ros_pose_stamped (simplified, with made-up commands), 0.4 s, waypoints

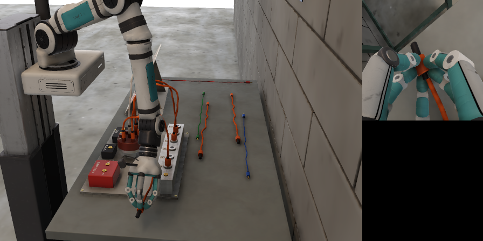R 413 -337 60, -5 -56 -83, 7 83 -56, 19, tips 0 -19 146, 15 -4 146, 10 12 145, -11 14 145, -15 -5 147. Base. Camera 633 -1346 832, -9 90 -42, 100 10 0
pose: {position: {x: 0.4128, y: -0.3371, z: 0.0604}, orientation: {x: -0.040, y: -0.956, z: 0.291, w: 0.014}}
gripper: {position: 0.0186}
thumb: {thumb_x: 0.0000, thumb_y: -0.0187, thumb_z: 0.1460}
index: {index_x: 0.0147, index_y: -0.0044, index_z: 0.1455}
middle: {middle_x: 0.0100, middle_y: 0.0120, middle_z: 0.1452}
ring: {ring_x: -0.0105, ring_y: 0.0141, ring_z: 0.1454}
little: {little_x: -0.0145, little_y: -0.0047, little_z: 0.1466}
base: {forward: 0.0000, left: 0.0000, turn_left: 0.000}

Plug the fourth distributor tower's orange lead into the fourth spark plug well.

pose: {position: {x: 0.4303, y: -0.3180, z: 0.1213}, orientation: {x: 0.001, y: -0.948, z: 0.316, w: 0.035}}
gripper: {position: 0.0038}
thumb: {thumb_x: 0.0000, thumb_y: -0.0107, thumb_z: 0.1420}
index: {index_x: 0.0041, index_y: -0.0014, index_z: 0.1395}
middle: {middle_x: 0.0050, middle_y: 0.0055, middle_z: 0.1407}
ring: {ring_x: -0.0061, ring_y: 0.0021, ring_z: 0.1389}
little: {little_x: -0.0010, little_y: 0.0013, little_z: 0.1380}
base: {forward: -0.0001, left: 0.0001, turn_left: 0.000}
